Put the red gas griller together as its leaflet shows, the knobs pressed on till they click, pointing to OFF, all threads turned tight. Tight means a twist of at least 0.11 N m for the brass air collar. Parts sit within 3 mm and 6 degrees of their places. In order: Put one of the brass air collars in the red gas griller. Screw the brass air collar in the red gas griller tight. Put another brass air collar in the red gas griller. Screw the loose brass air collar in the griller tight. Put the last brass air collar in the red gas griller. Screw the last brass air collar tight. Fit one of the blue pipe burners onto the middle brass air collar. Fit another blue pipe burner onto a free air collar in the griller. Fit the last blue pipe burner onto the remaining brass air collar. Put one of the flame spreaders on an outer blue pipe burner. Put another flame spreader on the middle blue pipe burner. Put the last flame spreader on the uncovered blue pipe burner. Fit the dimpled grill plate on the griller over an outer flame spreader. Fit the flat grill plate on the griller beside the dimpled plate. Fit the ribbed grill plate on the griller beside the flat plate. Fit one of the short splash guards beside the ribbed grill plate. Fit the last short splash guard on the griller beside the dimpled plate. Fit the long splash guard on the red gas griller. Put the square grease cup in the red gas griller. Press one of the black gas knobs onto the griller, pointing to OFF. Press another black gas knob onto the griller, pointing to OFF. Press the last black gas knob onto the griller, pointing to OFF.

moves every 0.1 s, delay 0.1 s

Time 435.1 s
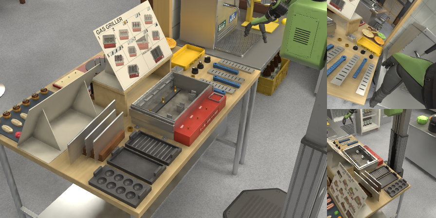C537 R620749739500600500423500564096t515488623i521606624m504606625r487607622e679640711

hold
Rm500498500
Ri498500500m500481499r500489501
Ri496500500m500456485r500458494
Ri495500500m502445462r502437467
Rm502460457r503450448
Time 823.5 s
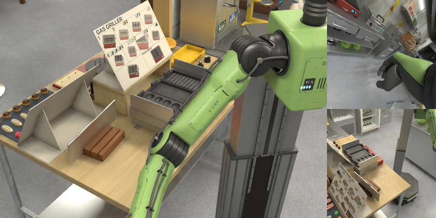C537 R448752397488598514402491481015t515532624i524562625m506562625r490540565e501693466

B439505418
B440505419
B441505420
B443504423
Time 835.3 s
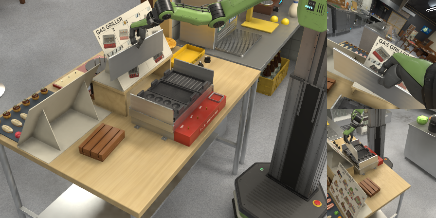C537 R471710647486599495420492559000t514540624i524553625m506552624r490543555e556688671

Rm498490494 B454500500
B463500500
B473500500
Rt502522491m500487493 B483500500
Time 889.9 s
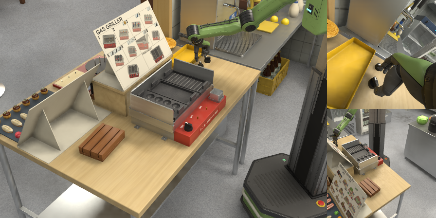C537 R549784749501600501562499579052t515514624i524580625m506580625r490541566e605718723

R504528501498504501500
R502523500498504502500t500505500i500496500m500496500
R501514500t500512500i500488500m500488500
R500506500t500512500i500488500m500488500
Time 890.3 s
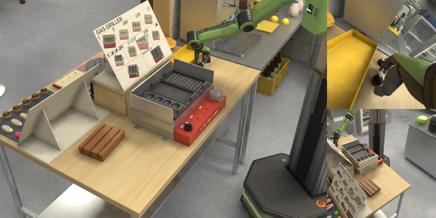C537 R550795749499600498565502576050t515514624i524579625m506579625r490541566e601716719

R500502500t500511500i500489500m500489500
Rt500505499i500497499m500498499
Rt501514496i499494498m500495497r500500498
R500501500t502523493i498491497m500491496r500500497
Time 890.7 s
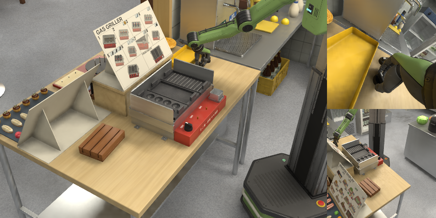C537 R550796749498600498566503575031t515523625i524569626m506569626r490541566e600716718

Ri498490497
Rt503523493i499487497m499488496r500500497
Rr500500497
R500495500e500495500
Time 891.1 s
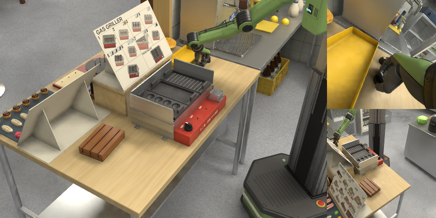C537 R550796749498600498566503575029t515525624i524569625m506569625r490541562e600716718

R500487500i498488497r500500497e500487500
R500478500e501481501
R501473500e502479501
R501472500r500501498e502478501
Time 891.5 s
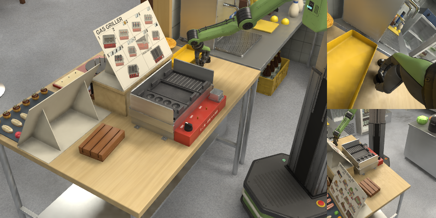C537 R550791749498600498566503575029t515525624i524568625m506569625r490541559e600712719

R501475500e500477500
R500481500e498476498
R500489499t502523493r500501499e497482498
hold
